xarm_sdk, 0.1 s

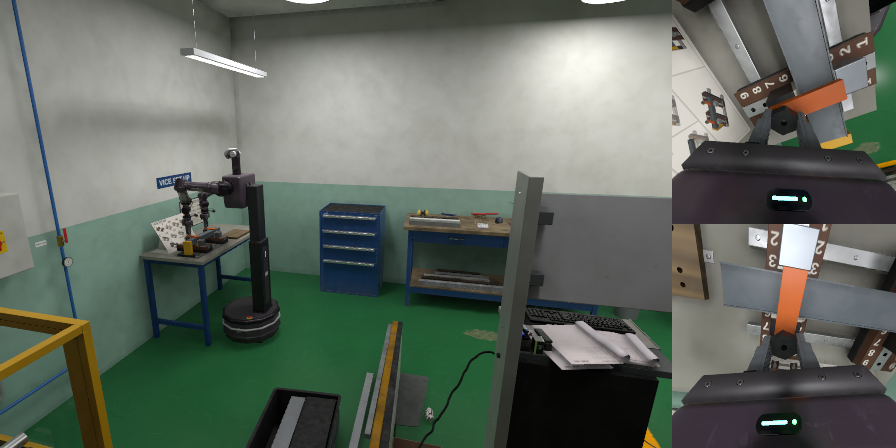R 464 -106 176, 0 0 -100, -23 97 0, 34. L 467 155 176, 0 0 -100, -88 48 0, 34. Base. Camera -1500 2828 1052, 23 -94 -25, -97 -24 0
right.set_servo_cartesian([463.6, -106.2, 175.8, 179.9, -0.1, -166.5])
right.set_gripper_position(261)
left.set_servo_cartesian([466.5, 154.6, 176.1, 179.8, -0.1, -118.8])
left.set_gripper_position(261)
base.move(0.0, 0.0, 0.0)

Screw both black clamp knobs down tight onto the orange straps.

right.set_servo_cartesian([463.8, -106.5, 175.2, 179.9, 0.3, -176.4])
right.set_gripper_position(377)
left.set_servo_cartesian([466.7, 154.4, 175.5, 180.4, -0.1, -128.5])
left.set_gripper_position(377)
base.move(0.1, -0.2, 0.0)
